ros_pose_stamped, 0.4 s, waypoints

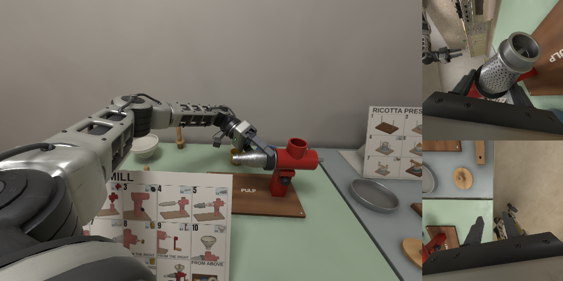R 460 -250 243, 0 0 -100, -63 -78 0, 41. L 518 194 166, -6 -93 -36, 39 31 -87, 71. Base. Head 41 34. Camera 107 58 498, 63 54 -56, 66 -75 0
right_pose: {position: {x: 0.4596, y: -0.2503, z: 0.2428}, orientation: {x: 0.944, y: -0.331, z: 0.000, w: 0.000}}
right_gripper: {position: 0.0406}
left_pose: {position: {x: 0.5181, y: 0.1944, z: 0.1665}, orientation: {x: 0.182, y: 0.803, z: -0.560, w: 0.090}}
left_gripper: {position: 0.0711}
base: {forward: 0.0000, left: 0.0000, turn_left: 0.000}
head: {pan: 0.716, tilt: 0.592}

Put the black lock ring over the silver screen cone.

right_pose: {position: {x: 0.4595, y: -0.2503, z: 0.2425}, orientation: {x: 0.944, y: -0.331, z: 0.000, w: 0.000}}
left_pose: {position: {x: 0.5255, y: 0.1860, z: 0.1666}, orientation: {x: 0.181, y: 0.803, z: -0.560, w: 0.091}}
left_gripper: {position: 0.0611}
